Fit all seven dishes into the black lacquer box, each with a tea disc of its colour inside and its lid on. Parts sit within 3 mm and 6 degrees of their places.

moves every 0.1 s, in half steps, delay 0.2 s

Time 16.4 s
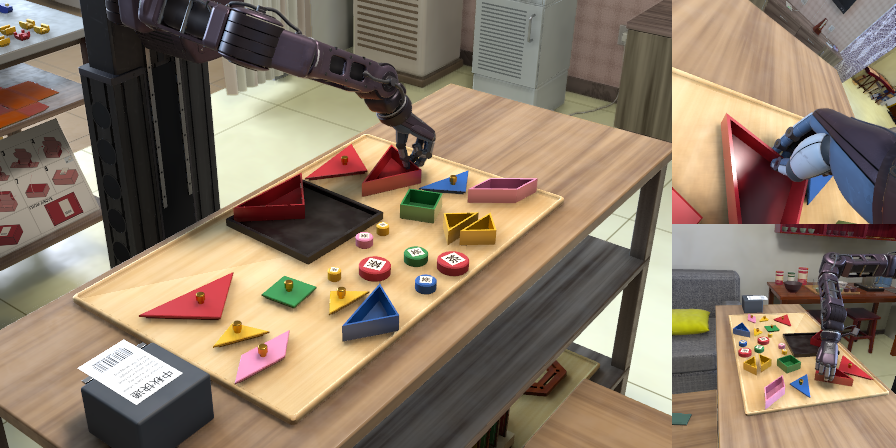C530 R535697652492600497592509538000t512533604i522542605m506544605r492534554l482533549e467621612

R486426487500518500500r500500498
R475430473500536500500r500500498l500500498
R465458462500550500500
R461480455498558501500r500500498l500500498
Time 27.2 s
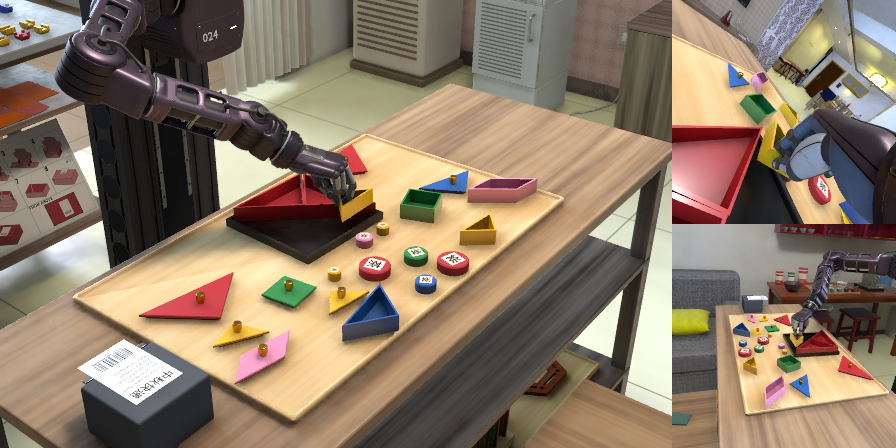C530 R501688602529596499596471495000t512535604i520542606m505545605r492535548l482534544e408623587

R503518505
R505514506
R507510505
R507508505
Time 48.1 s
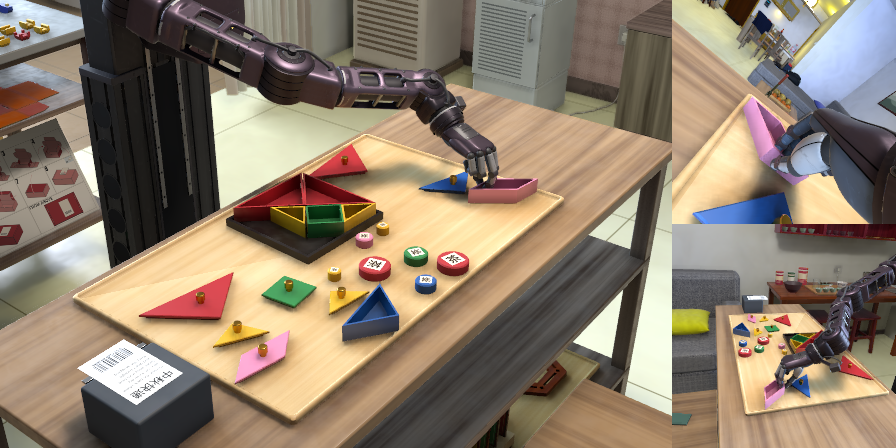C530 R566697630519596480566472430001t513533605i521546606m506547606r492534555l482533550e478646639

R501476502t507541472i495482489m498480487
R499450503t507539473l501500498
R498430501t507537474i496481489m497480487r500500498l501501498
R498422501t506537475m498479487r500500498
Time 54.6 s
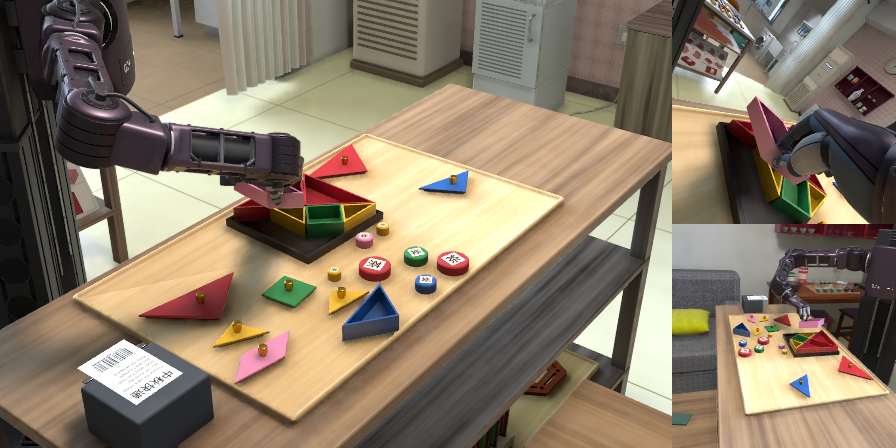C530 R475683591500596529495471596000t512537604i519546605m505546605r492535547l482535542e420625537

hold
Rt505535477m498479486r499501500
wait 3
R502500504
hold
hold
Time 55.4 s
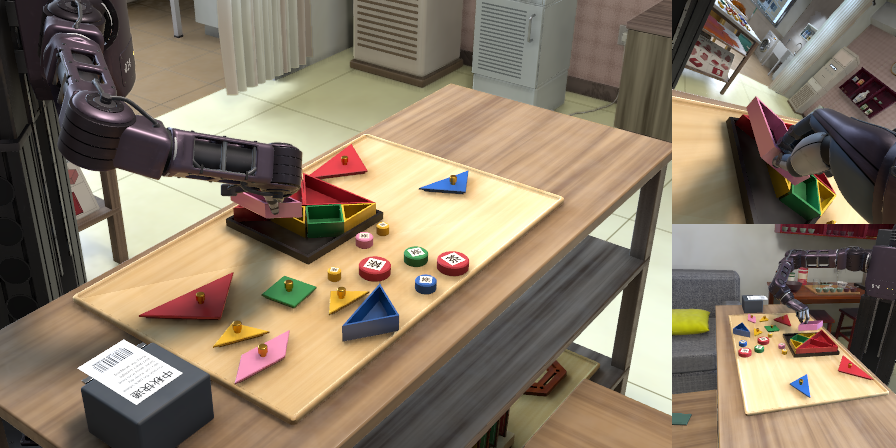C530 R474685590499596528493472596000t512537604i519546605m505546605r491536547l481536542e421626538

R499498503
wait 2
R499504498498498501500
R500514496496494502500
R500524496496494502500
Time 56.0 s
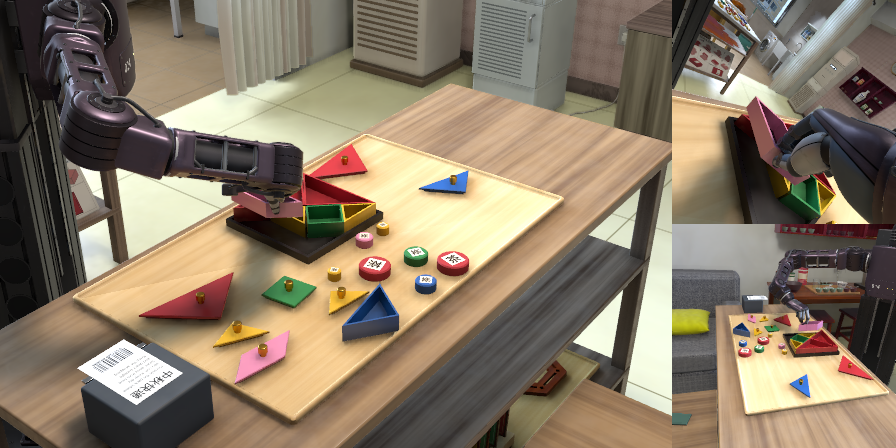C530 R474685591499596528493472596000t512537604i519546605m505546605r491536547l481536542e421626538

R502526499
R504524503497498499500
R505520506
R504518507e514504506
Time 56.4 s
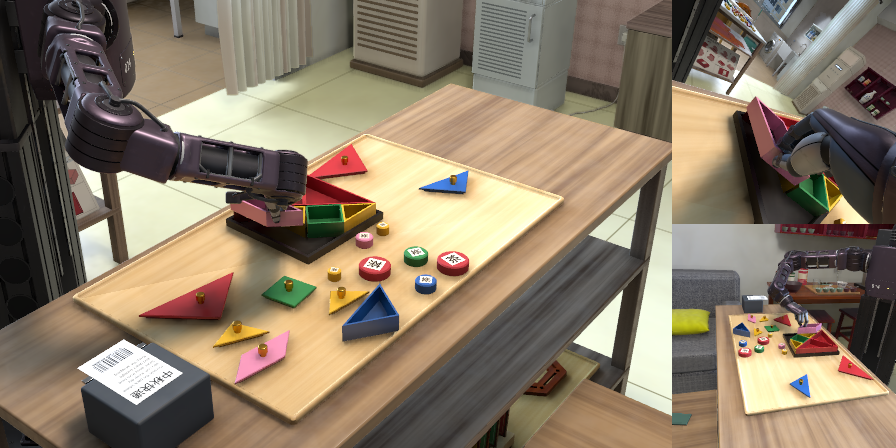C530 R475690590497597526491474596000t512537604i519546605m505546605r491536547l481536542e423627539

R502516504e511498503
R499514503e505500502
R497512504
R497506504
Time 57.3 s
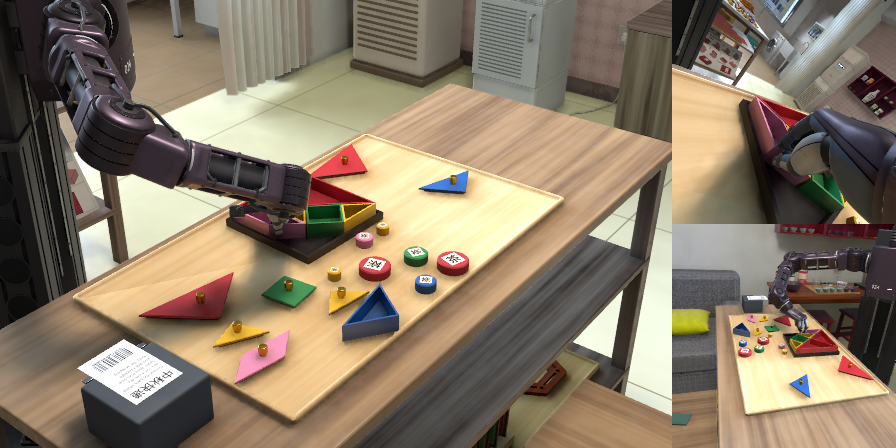C530 R475696590497597525490475596000t512537604i519546605m505546605r491536547l481536542e426629540

Rt500506498i500497499m500496499
Rt500499500i500502500m500501500
Rt500497500i500504500m501504500
R499492503t500492499i500507500m500507499r500500501l500500501
R499480503t501489499i500509500m500509499r500499504l500499503
R498468501t501491500i500505500m500505500r500499503l501497503
R501464497500502500500t501496500i501500500r500499505l501497504
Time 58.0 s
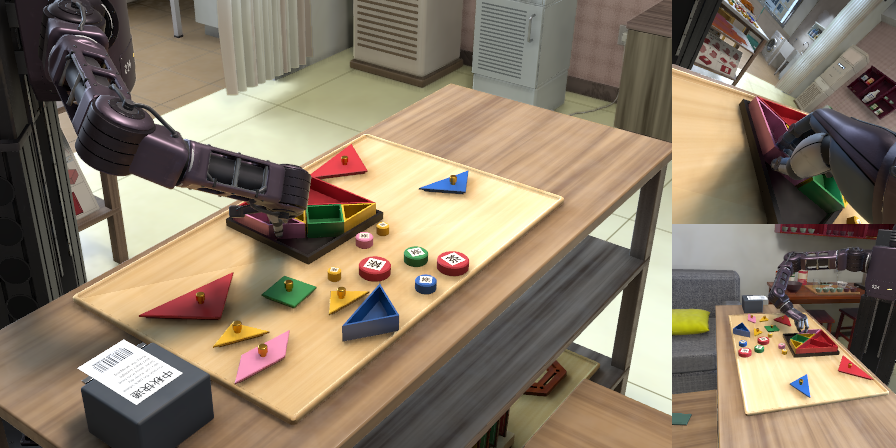C530 R475695591497597525490475596005t512532604i519550605m505550605r491536547l481536543e426629540

R511466486498512501500m500499500r500500503l501499504
R526472471496524500500r500501503
R543484448493538499500r500500502l500500502
R555494433491550500500
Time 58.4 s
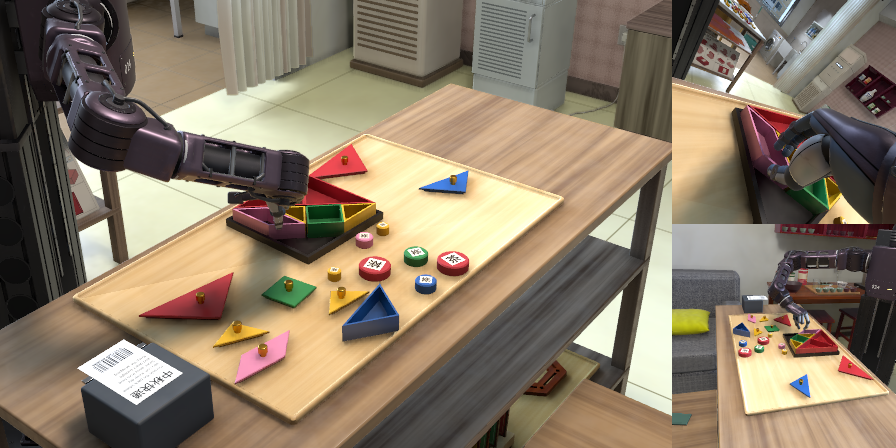C530 R476689589498597525493475597018t513524604i520554605m505555605r491535552l482533547e424627539

R562498423488556502500l500500501
R563498422488558504500r500499501
R565498421488560504500
R567500420488560504500
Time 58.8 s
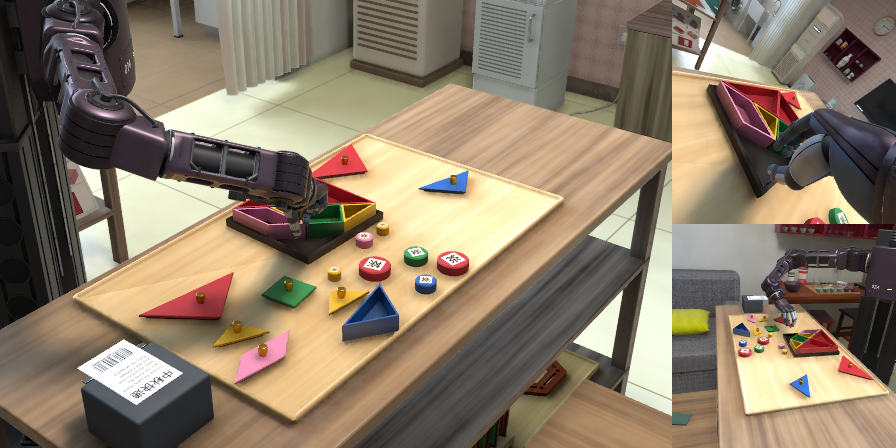C530 R485687579503598520519480596017t513524604i520554605m505554605r491535554l482533549e421625537

R567500420488560506500e522492507
R567498420488560506500
R567498420490560507500
R565500421491558509500
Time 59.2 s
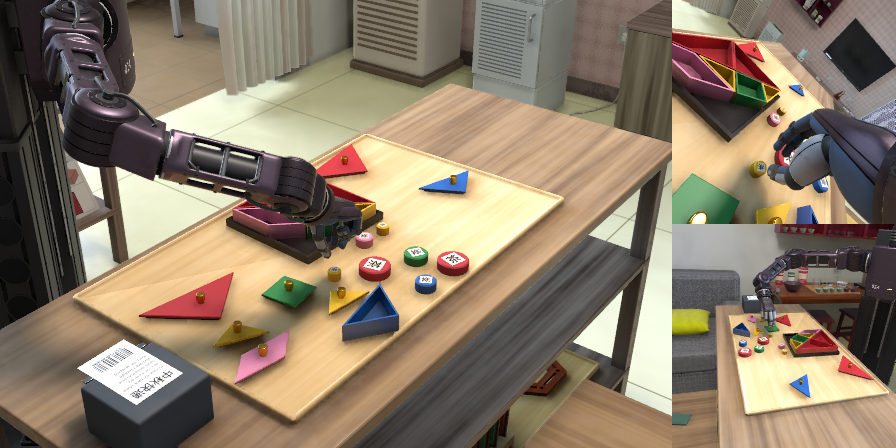C530 R498687562506599510557488582017t513524604i520554605m505554605r491534555l482533550e423625538

R565500426493556508500
R560500433493552508500
R546510449494540505500
R530520466496526505500
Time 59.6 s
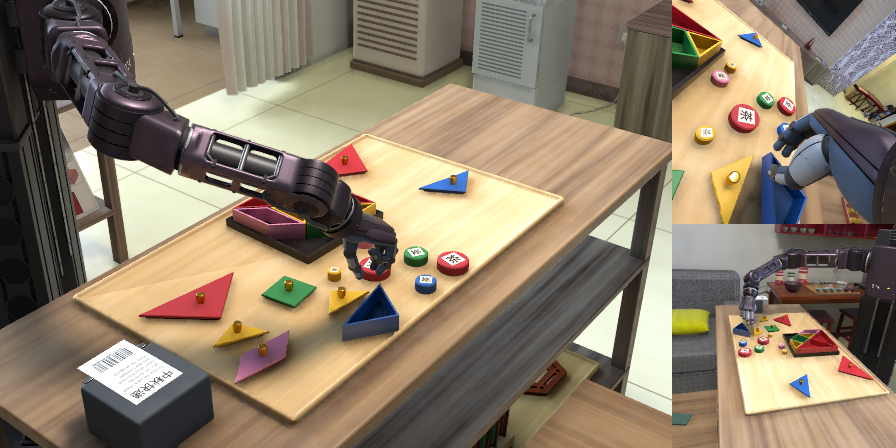C530 R513687544501600502587498549017t513524604i520554605m505554605r491534555l482533550e431624542

R512520485496514502500
hold
R498500501
hold
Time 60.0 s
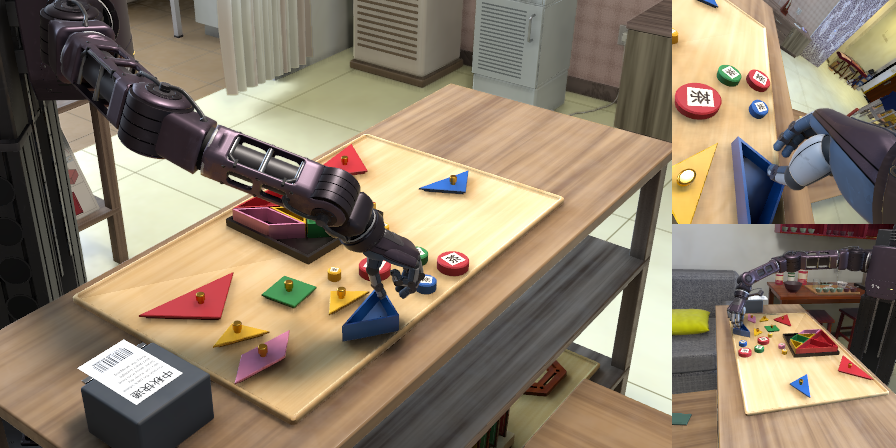C530 R520690536498600500596502529017t513524604i520554605m505554605r491534555l482533550e439626547

hold
R499514503t500504500i500496500m500496500
R499530503
R497534504i500495500m500495500
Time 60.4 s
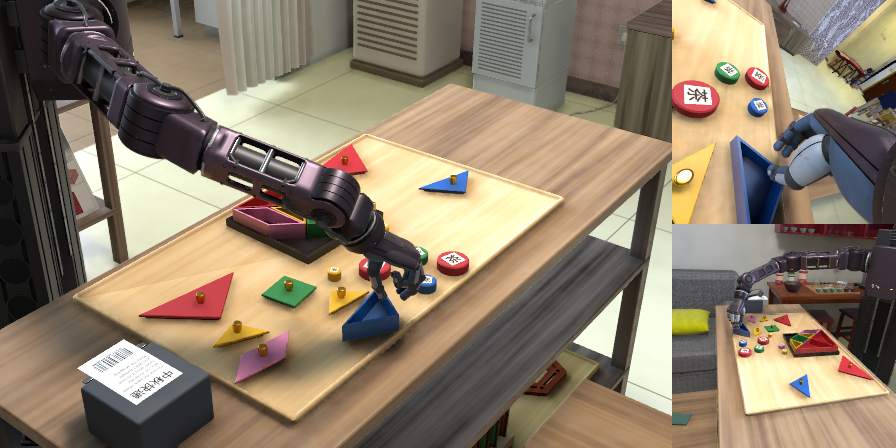C530 R520691535498600499596502529017t513525604i520553605m505554605r491534555l482533550e439626547

R497526504t500503500i500495500m500495500
R496512502t500503500i500495500m500495500
R498504501i500495500m500495500
Rt500503500i500495500m500495500
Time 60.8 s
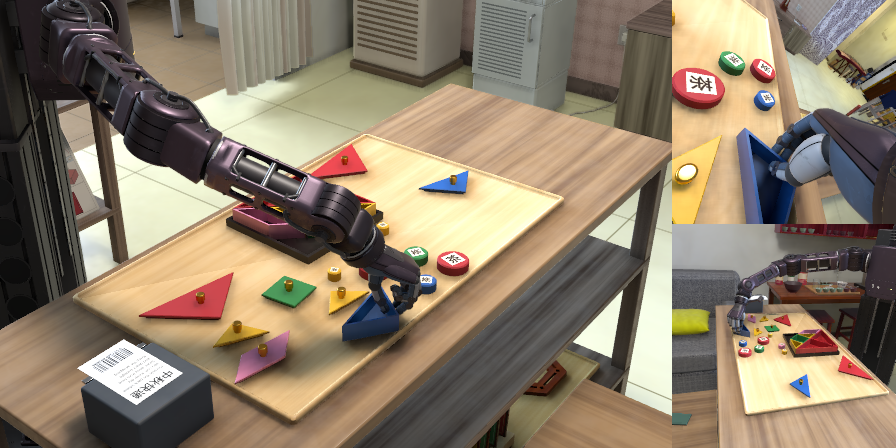C530 R520696535498600499596502529007t513528604i520548605m505549605r491534555l482533550e440630548

Rt499503501
Rt500506498i498496498m500497498
R497494504t502522490i496490495m499491494r500500498l501500498
R496468502t505534478i495484490m498485489e495476491
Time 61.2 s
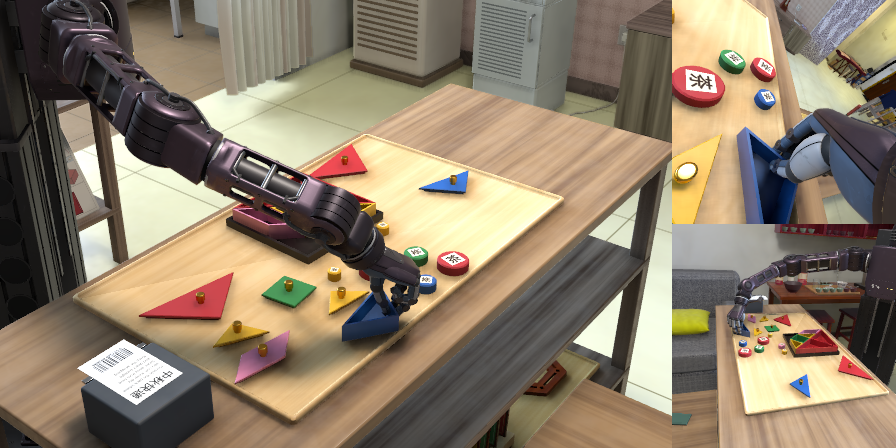C530 R520697535498600499596502529001t513530605i521544606m505544606r491534555l482533550e440630548

R496438505500502500500t506536476i495481489m498483488r500500497
R484424526500516500500i495480489m498482489l501500498
R469432550499530503500r500500498
R458456567500540500500r500500498l500500498
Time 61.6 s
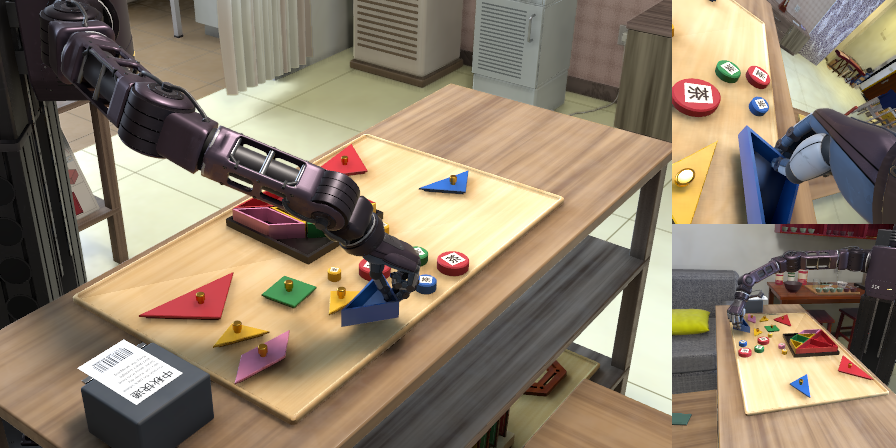C530 R519690536498600499596502527000t513533603i520543605m505543604r491534553l482533548e439626546

R455482575502546499500m498482488r500500498l500500498
R454496580502548499500
R452500586501552502500r500501498l500501498
R449498592500556500500
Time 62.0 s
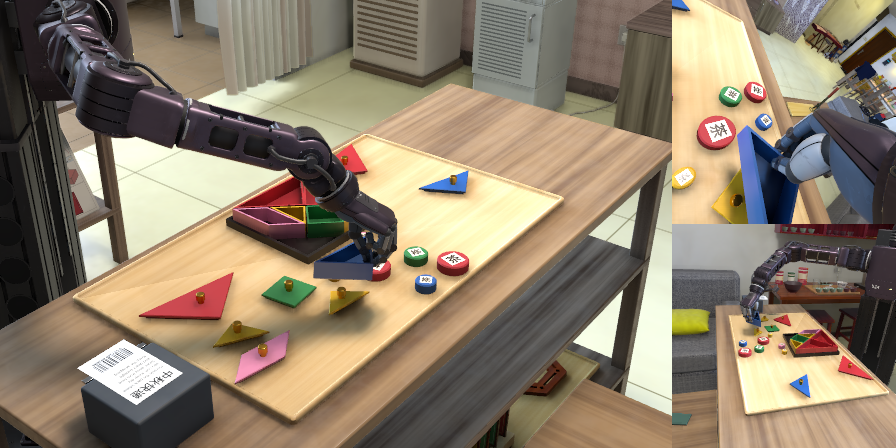C530 R511683549498600500600502500000t513533603i520542605m505542605r492534550l482533545e428616540

R447496593500560500500
R449496592501560497500r500501498l500501499
R449498589502556499500
R456504577500548500500
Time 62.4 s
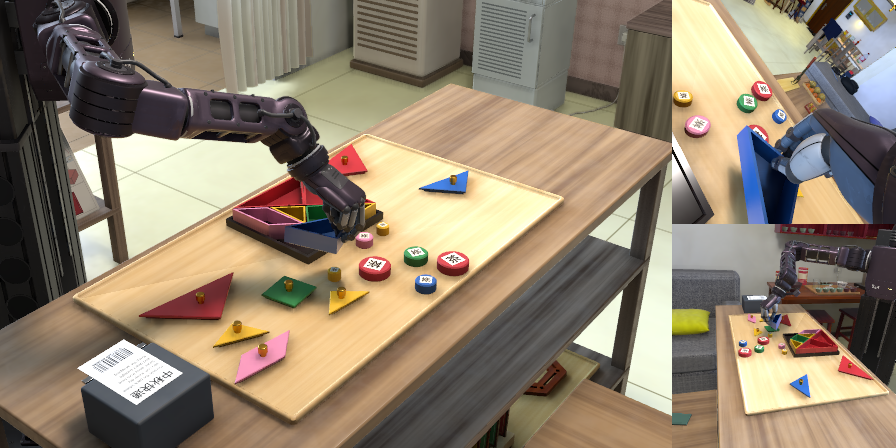C530 R501682566498600500592502462000t513533603i520542605m505542605r492535549l482534544e426615539

R467514558501536502500
R480520535501522502500
R490514516501510502500
hold
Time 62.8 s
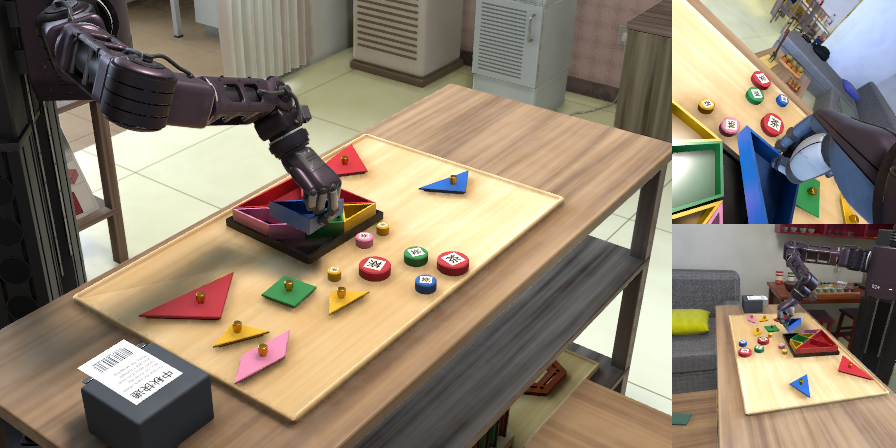C530 R494683579499600501578501438000t513533603i520542605m505542605r492535547l482535543e435615544

R497500504
hold
hold
R498504501496500497500e504496503
R501512502492500493500
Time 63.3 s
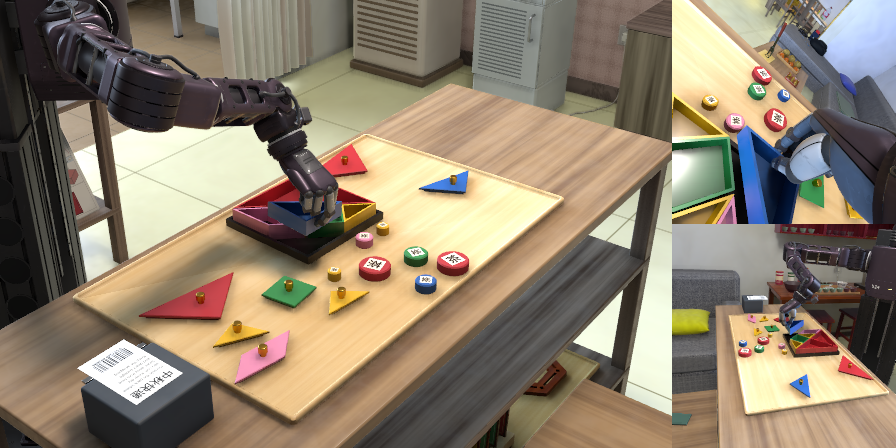C530 R492685581498600502575502434000t513533603i520542605m505542605r492535547l482535543e437616545

R499522503
R499528503495500496500
R499526503
R499522507
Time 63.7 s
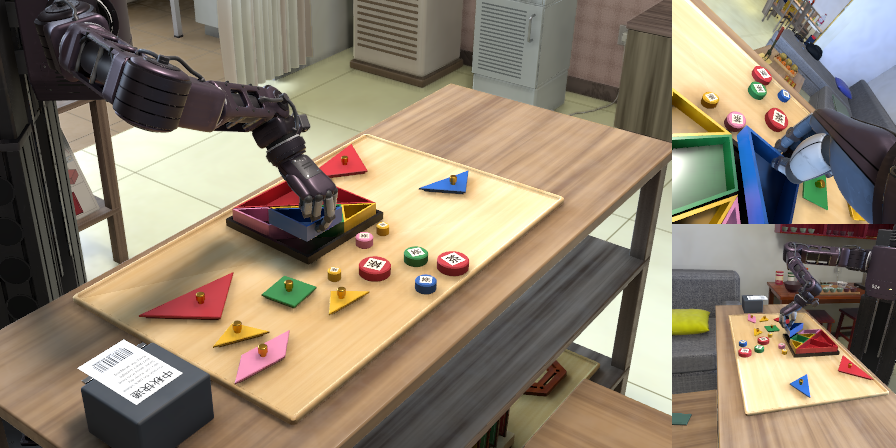C530 R493688581501600498575498434000t513533603i520542605m505542605r492535547l482535543e439617546

R499518507
R498518505
R498514501
R498512501
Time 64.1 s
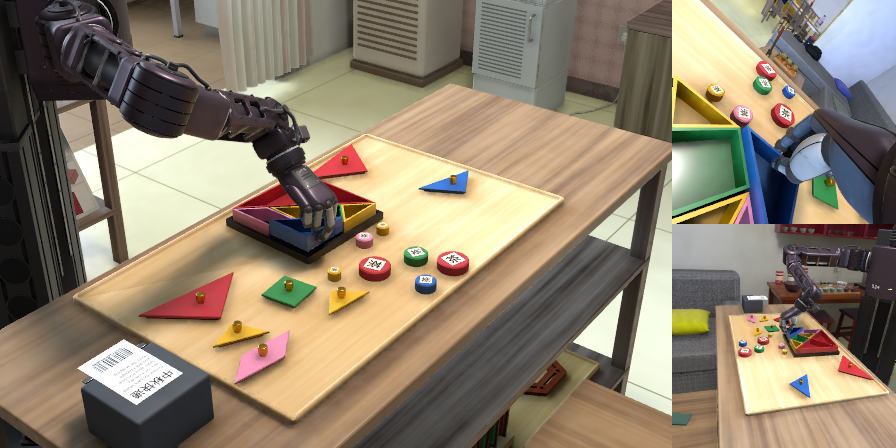C530 R493693582502600497575496434000t513533603i520542605m505542605r492535547l482535543e441619547

R498508501
hold
hold
hold
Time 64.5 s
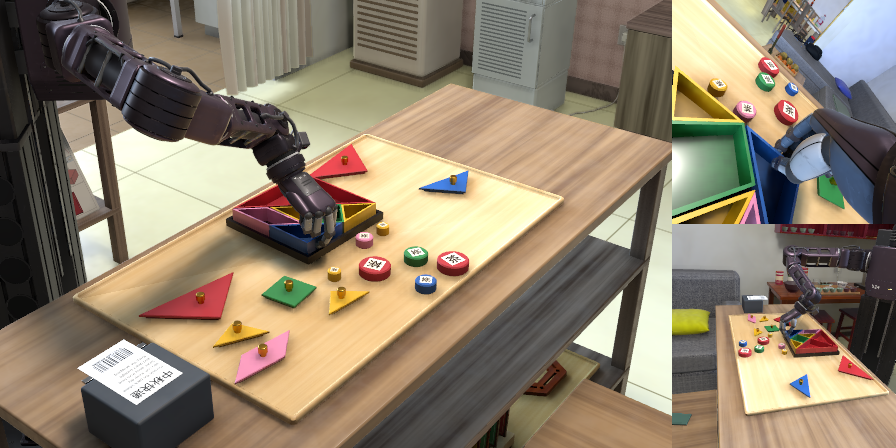C530 R493696581502600497575496434000t513533603i520542605m505542605r492535547l482535543e441621548

R499500503t503523489i496488494m499489493r500501500
Rt500504499i499498499m500498499r500501500
Rt500498500i500502500m501502500r500499500
R498496501t500497499i499504500m501504500r500499500
R498476501t500493500i499509500m500509500r500499501l500500501
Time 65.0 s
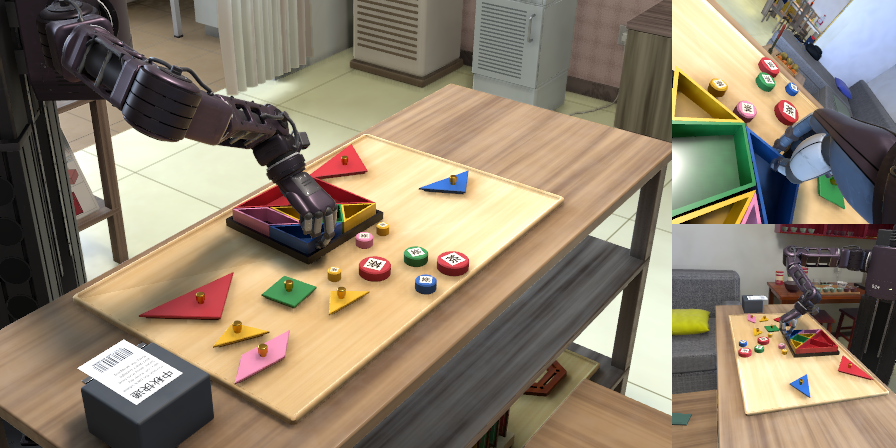C530 R493696581503600497575496434000t513532604i521543605m505543605r492536547l482535543e441621548

R498452501t500492500i500511500m500510500r500500503l500499503
R499444503t500495501i499508500m500507500r500499503e487468493
R499450503r500499506l501499504e495466498
R501470502t500501500l501499503e497474499
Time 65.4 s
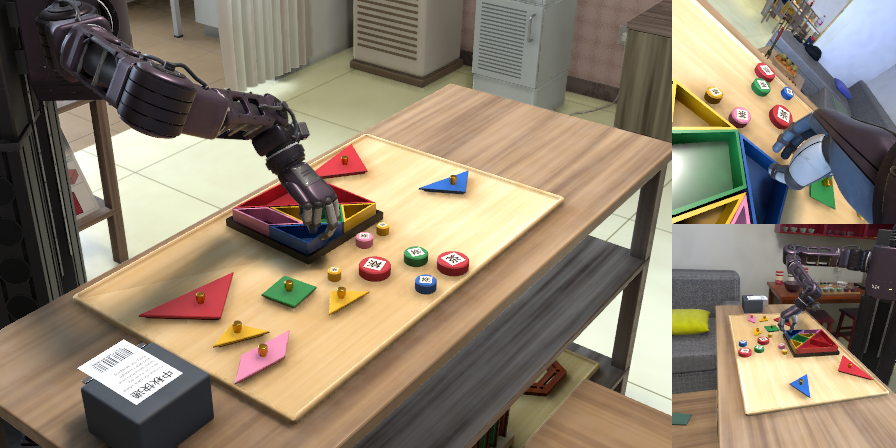C530 R493691581503600497575496434013t513526604i520551605m505551605r492535549l482534544e440619547

Rt500501500l501499503
R498498501r500500502
hold
Rl500500501
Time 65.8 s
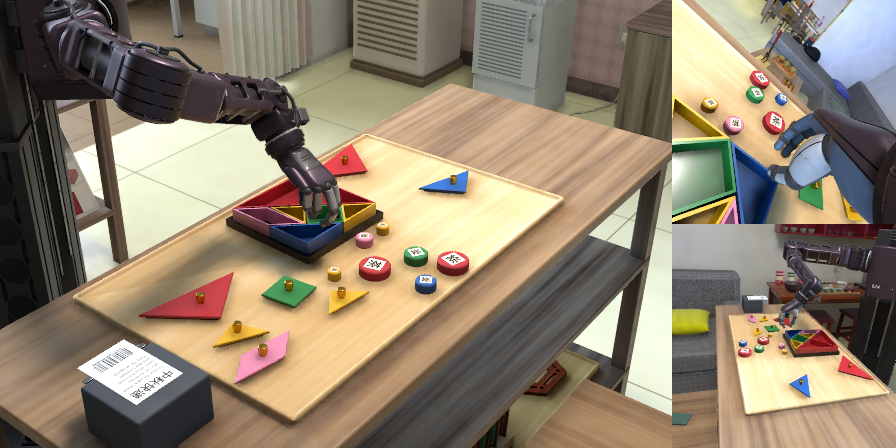C530 R493685581502600497575496434017t513524604i520555605m505554605r492534554l482533549e439614546

Rt500499501i500501501
Rt499492502i499510503m499494497
Rt499480502i497522502m499483480
Rt500471499i494529498m500482466
Rt501473497i494524496m501491466
Rm501499478
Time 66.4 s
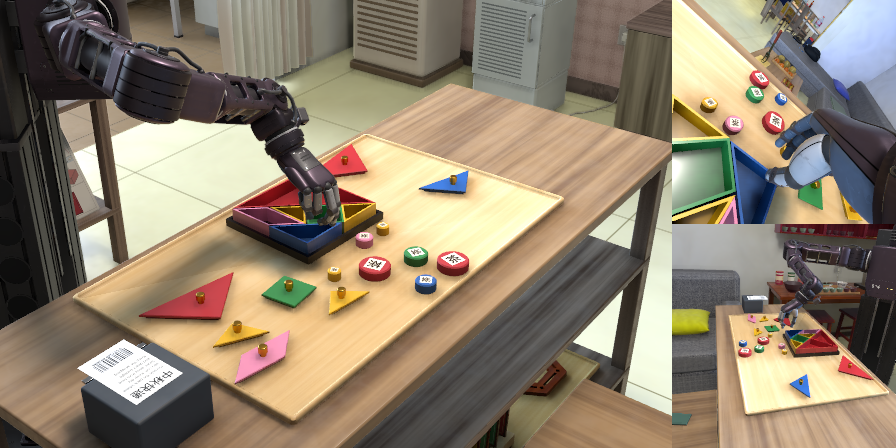C530 R492685581502600497575496434023t512520606i519561607m505550603r492534555l482533550e439614546

hold
hold
Rm500500499
R514500493500496500500t500511501i500489501
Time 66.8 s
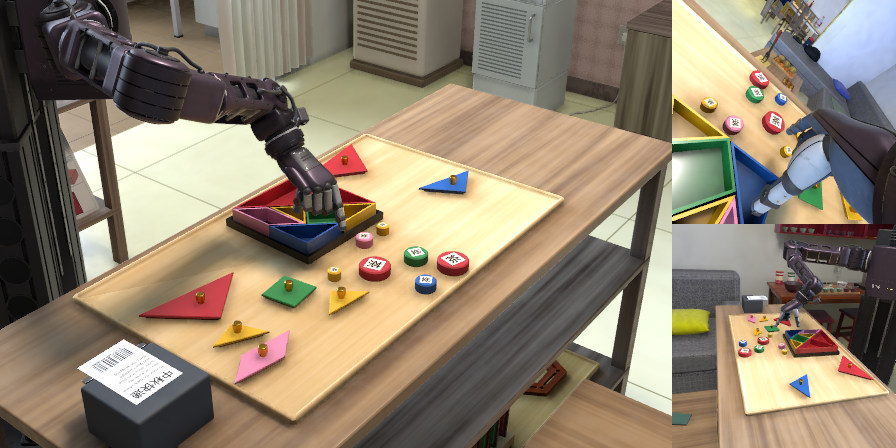C530 R492685581502600497575496434059t513491604i513589604m505537564r492534555l482533550e439614546

R539500480501490502500
R569498460501484502500t500514501i500487501
R595498444501476502500t500512500
R610498434503472501500t500505500i500494500
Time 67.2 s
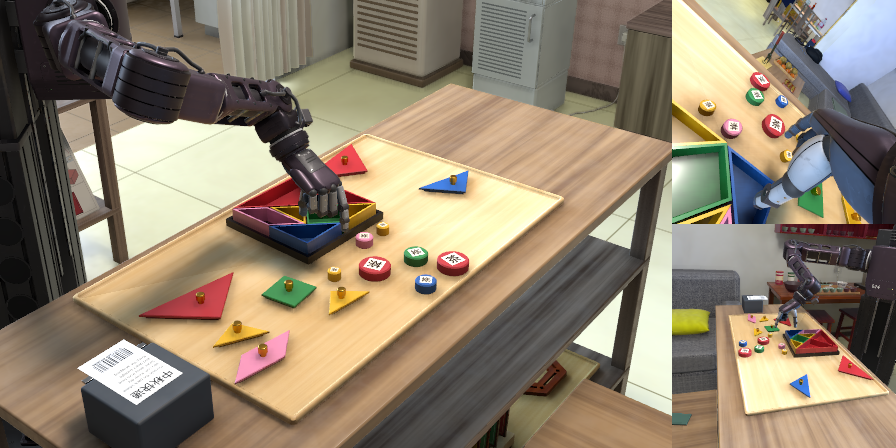C530 R494685580502600497576497436052t513495604i513582605m505537563r492534555l482533550e439614546

R617498430503470501500t500505500i500495500
R614504432501470502500i500496500
R606514436500472500500t500509500i500491500m500500499r500500499
R582526451501478497500t500501500i500498500m500500499r499500500
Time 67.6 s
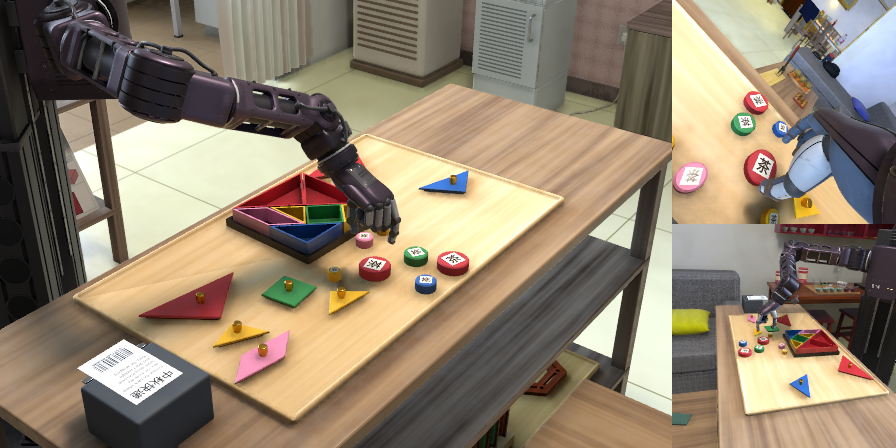C530 R514685569500600499586499449035t513507605i513572605m505537563r492534555l482533550e441614548

R551538472501488497500t501512498i501487498m500500499r500500499l500500499
R520536490499494498500t500497500i500503500m500500501r500500501l500501500
R504522498m500500501l500500501
Rl500500501
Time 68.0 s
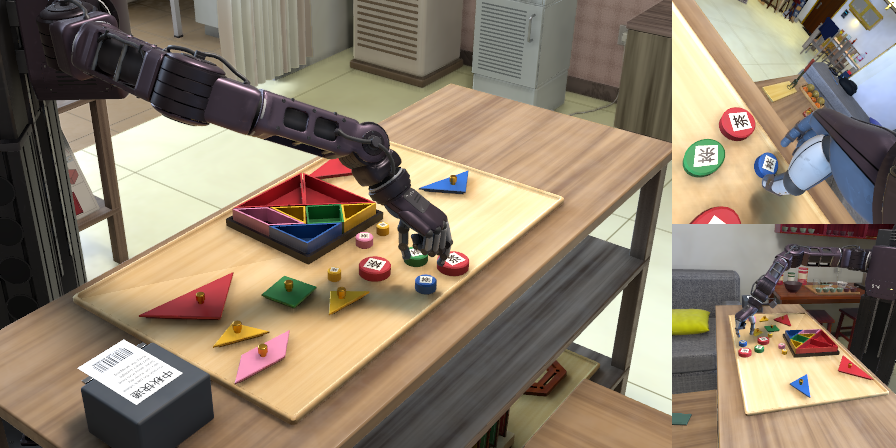C530 R534690557499600501594501465024t513514605i513564605m505537562r491533555l482533550e450619555

hold
hold
R499510503t500506500i500495500
R499522503t500506500
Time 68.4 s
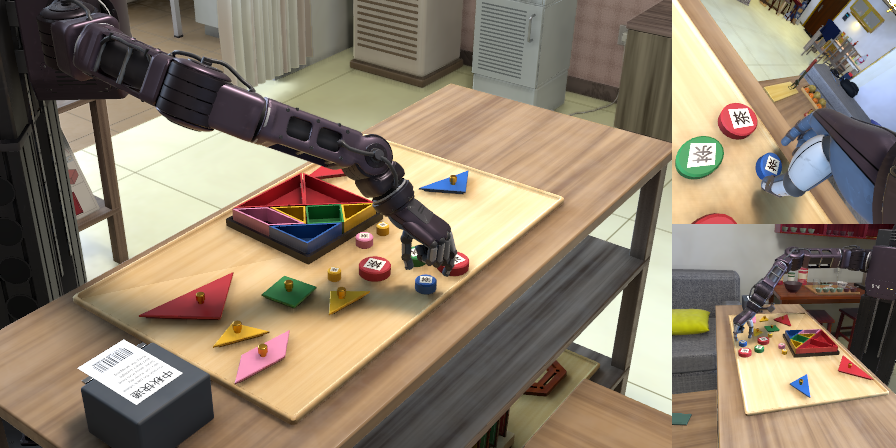C530 R534693556500600500594500466030t513510605i513568605m505537563r492533556l482533550e451621556

R499526503i500495500
R498520501t500505500i500495500
Rt500504500i500495500
R496502502t500505500i500495500
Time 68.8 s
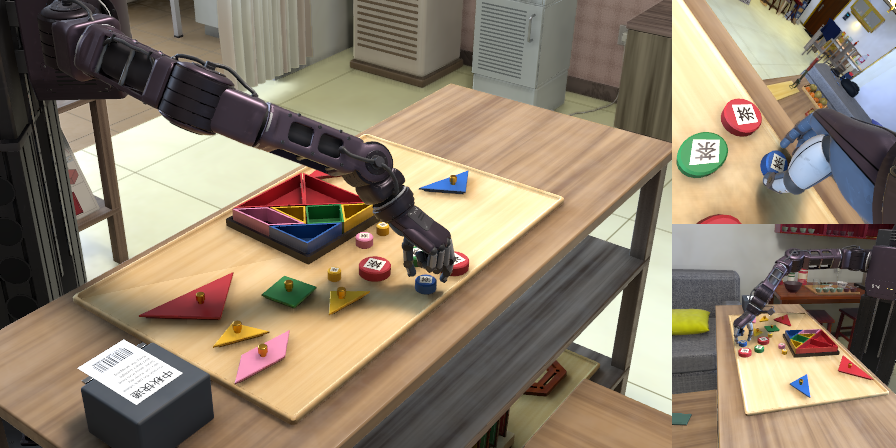C530 R535697556500600500594500466022t513515605i513564605m505537563r492533556l482533550e452623557

Rt500505500i500495500
Rt500504499i500496499m500500499r500500499l500500499
Rt500504499i500495499m500500498r500500498l500500498
Rm500500497r500500497
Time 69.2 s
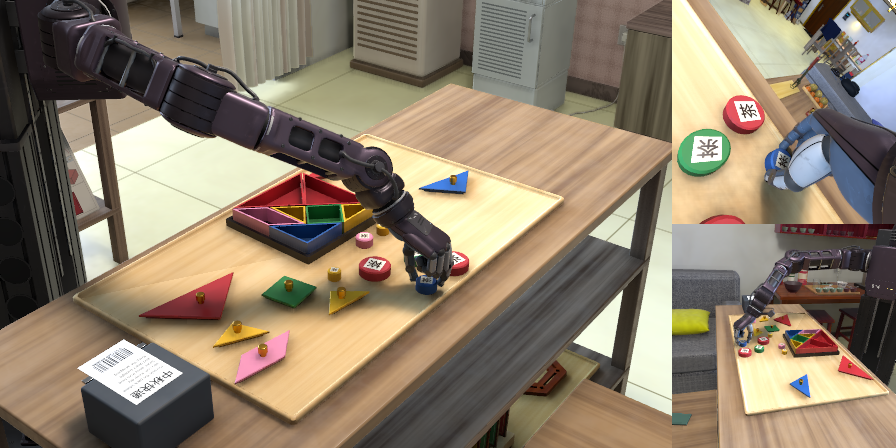C530 R534698556500600500594500466017t513519605i513560606m505537562r492533556l482533550e452624558

Rt500506499i500494499m500500497l501500498
R498492501m500500497r500500498l501501498
R498466501
R492438506
R464430526500492500500i501494499m500500499r500501499l500500499
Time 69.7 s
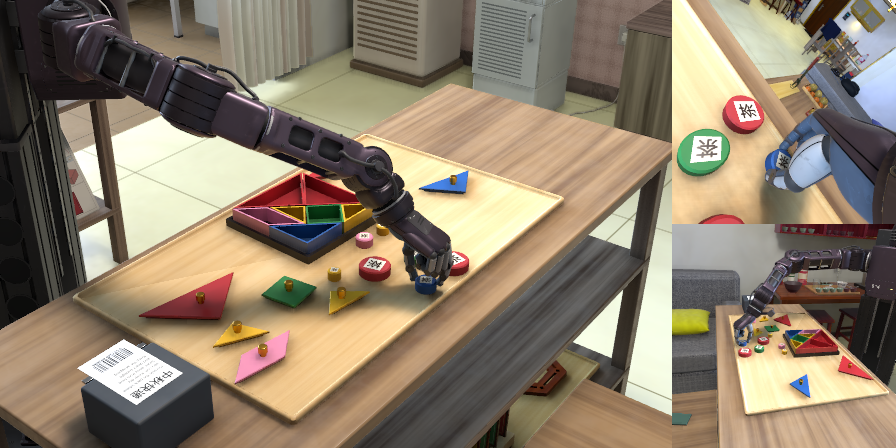C530 R534698556500600500594500466016t513519605i512559605m505537559r492533553l482533548e452624557

R431438545500482500500e439456448
R402462562500476500500e426466444
R385484573500472500500t500507499r500501499
R377498580501468502500i501493499
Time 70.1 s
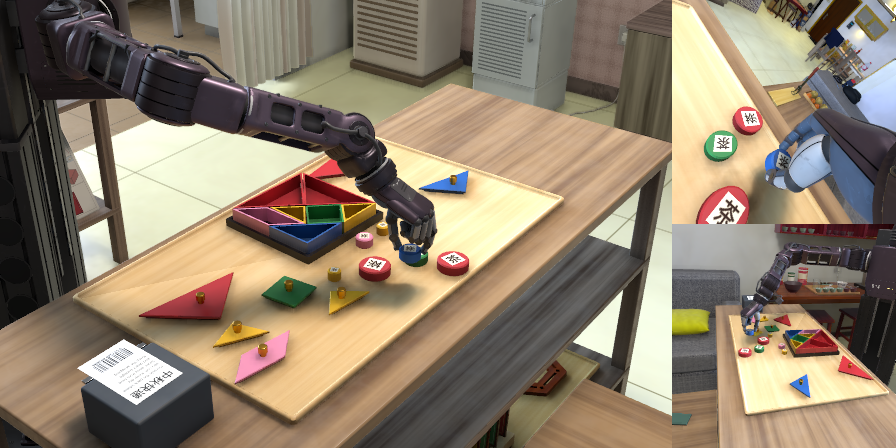C530 R526685562500600500596500473016t513519605i512559605m505537557r492534552l482534546e445617550

R379500579501468502500t500508499m500500499r500500499l500500499
R384500576501470502500r500500499
R394502569501474502500
R418512554501478502500
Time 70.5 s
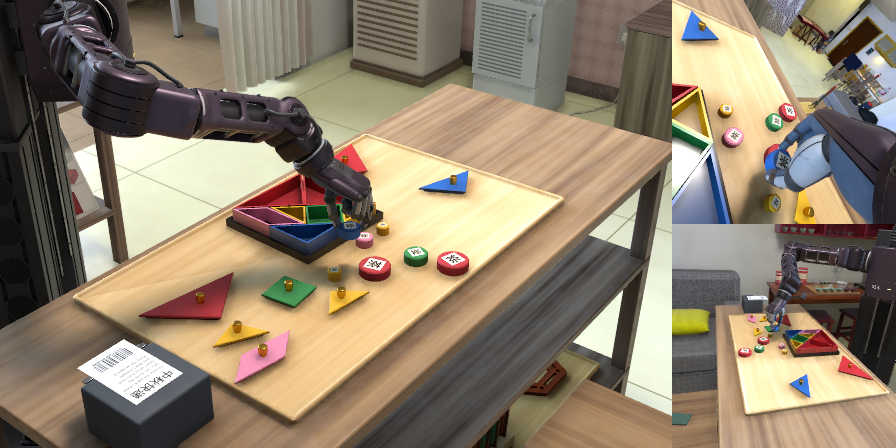C530 R502684577501600499600499493016t512519605i513559606m506537557r492535551l482534546e429616541

R447520537501486502500
R473518518501492502500
hold
hold
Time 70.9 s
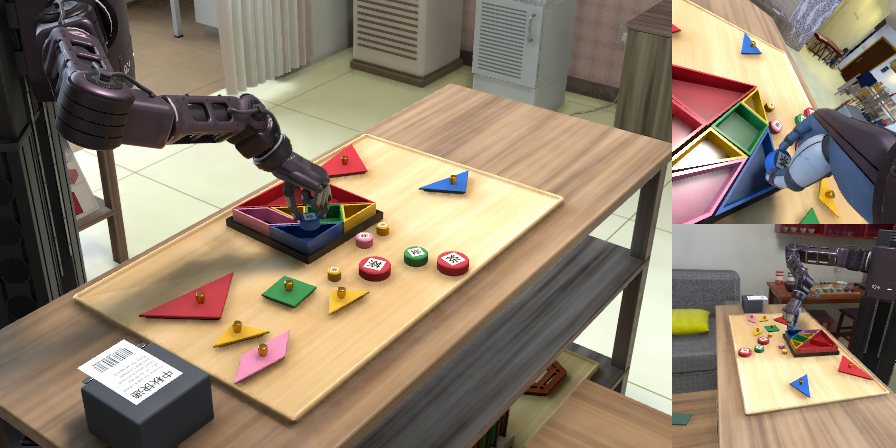C530 R488686586501600500600499506016t512520605i513559606m506537556r492535550l482534545e421619537

R499500503501500502500
hold
hold
R499516503
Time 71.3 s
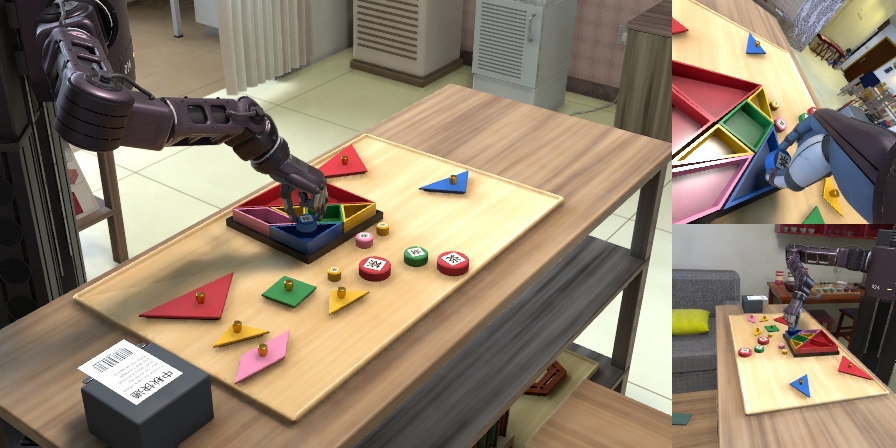C530 R487687586500600500600500507016t512520605i513559606m506537556r492535550l482534545e421619537

R498532505
R498538505
R500530504
R499518503
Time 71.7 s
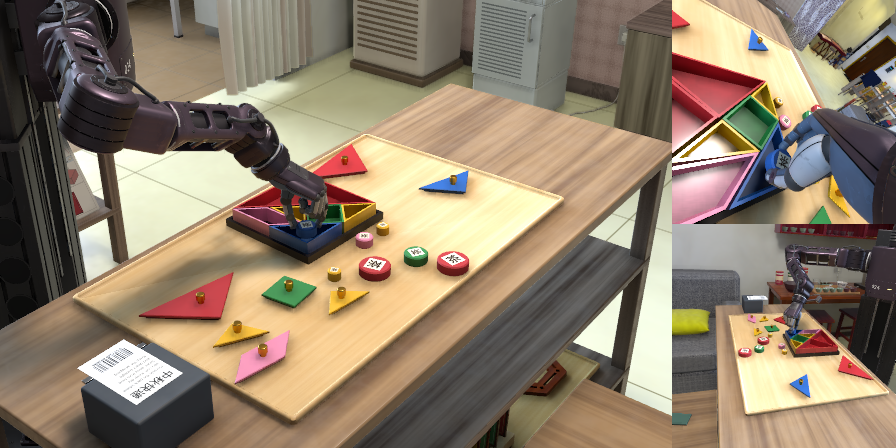C530 R487690586499600500600501507016t512520605i513559606m506537556r492535550l482534545e422620538

hold
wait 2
R499500503t500503499i500496499
Rt500501500i500499500
R501500502t500498500i500502500
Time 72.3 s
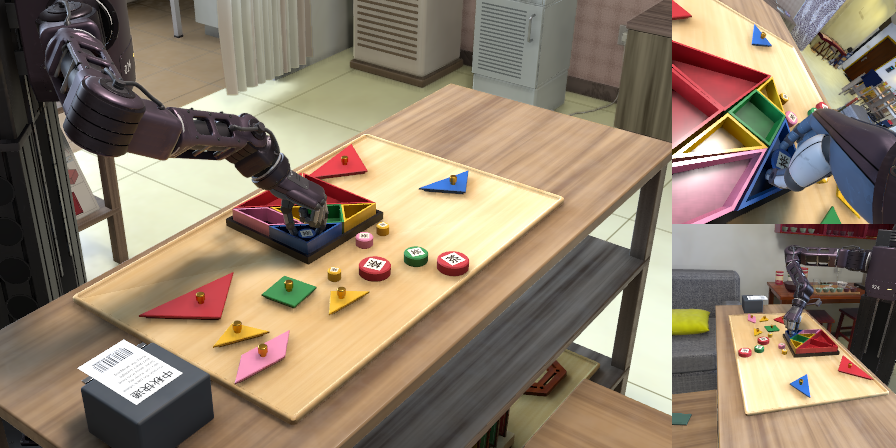C530 R487694587500600500600500507016t512520605i513559606m506537556r492535550l482534545e424621538

R500500500t500496500i500505500
Ri500504500
R498498501t500498500i500502500m500500503r500500502l500500501
R499484503i500499500m500500504r500500503l500499503
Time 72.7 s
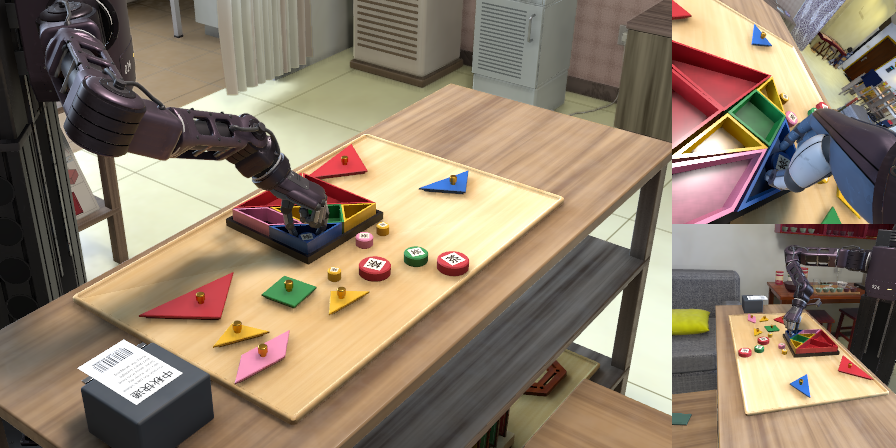C530 R487695587500600500600500507019t512517605i513561606m506537556r492535550l482534545e424621538

R499470503t500501500m500500504
R499466503m500500503l500500503
R499470503r500500502
R499482503
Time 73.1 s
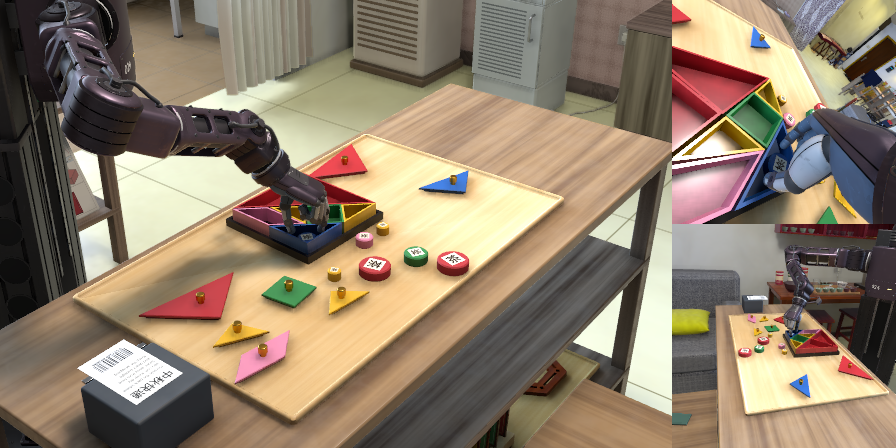C530 R487692587500600500600500507022t512515605i512563606m506537560r492535553l482533548e423621538

Rm500500501
Rr500499501
hold
hold
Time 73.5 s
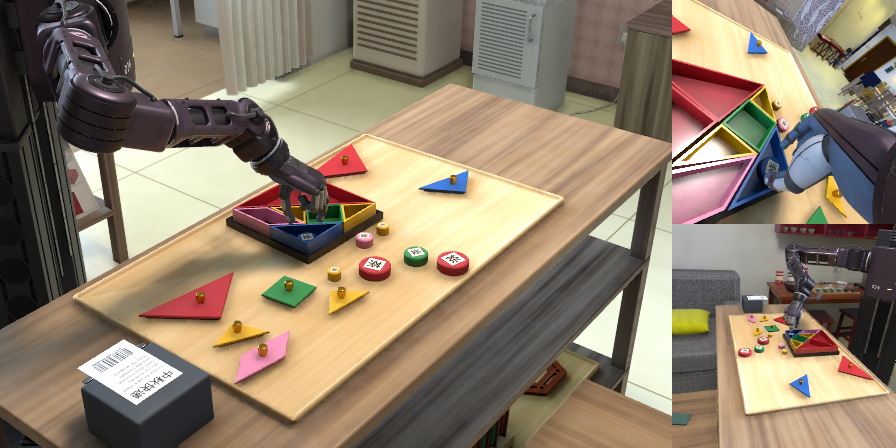C530 R487688587500600500600500507021t512516605i512562606m506536562r492534555l482533549e422620537

Rt500506500i500493500
hold
Rt500506500i500493500
Rt500506500i500493500
Rt501505500i501493500
Rt500506500i501493500
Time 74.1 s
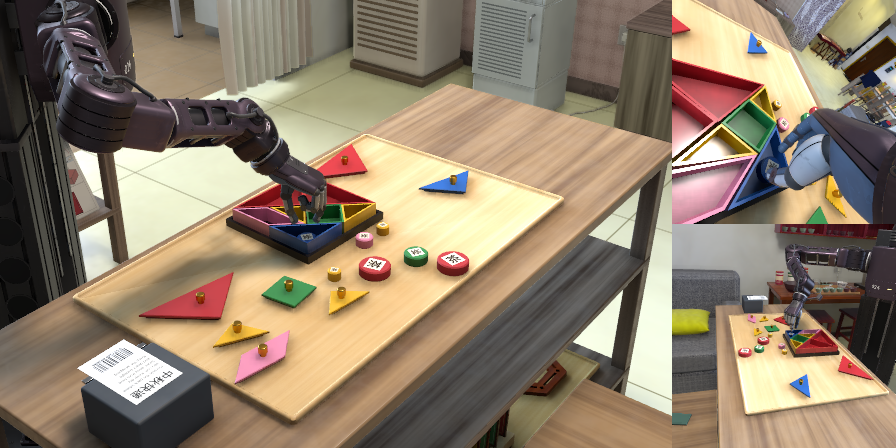C530 R487688587500600500600500507012t512522605i513556606m506536562r492534555l482533549e422620537

Rt500506500i501493500
Rt500506499i501493499
Rt500506500i501494499
Rt500506500
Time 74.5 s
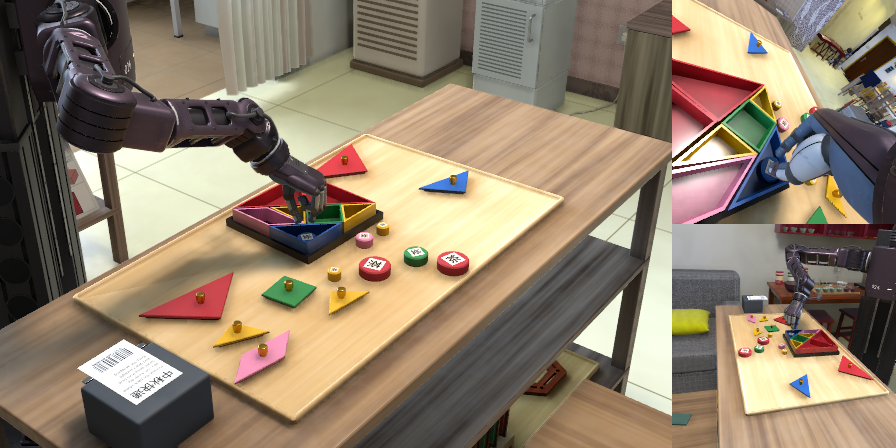C530 R487688587500600500600500507001t512528605i513548606m506536562r492534555l482533549e422620537

R501502497t500505500
R503510489t501505498i501495498
R503518487499498498500t500505498m500500498r500500499l501500499
R501524493i501494498r500500498
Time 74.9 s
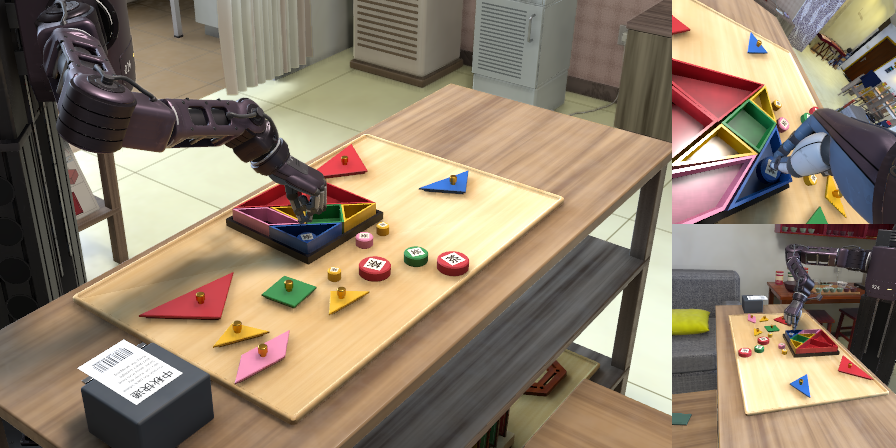C530 R487688586500600500600500507000t512534605i514544606m506536562r492534555l482533549e422620537

R500522500500500500500t500506498m500500497l500500498
R499516503t501506498r500500498l500500498
R499510503m500500498r500500498
Rm500500498
